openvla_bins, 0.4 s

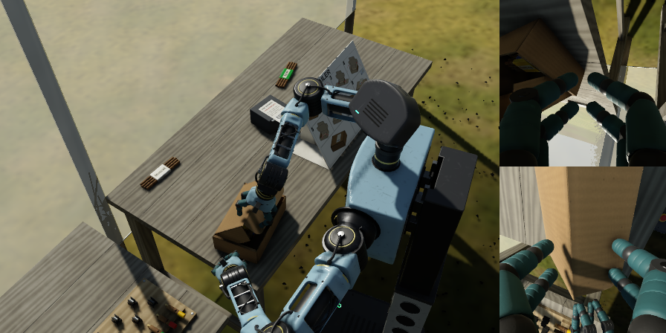R 12 147 1643, -24 54 80, 88 47 -6, 60, tips 19 -38 131, 19 39 131, -19 38 131, -19 -38 131. L -64 298 1597, -13 0 99, -77 63 -10, 9, tips 19 13 131, 19 -13 131, -19 -12 131, -19 12 131. Base. Camera 1495, -6 -66 -75

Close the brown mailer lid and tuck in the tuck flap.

128 128 128 128 128 128 136 128 128 128 128 128 128 128 129 129 128 128 128 98 124 135 115 185 54 21 128 128 128 128 128 128 128 128 128 128 128 128 128 128 128
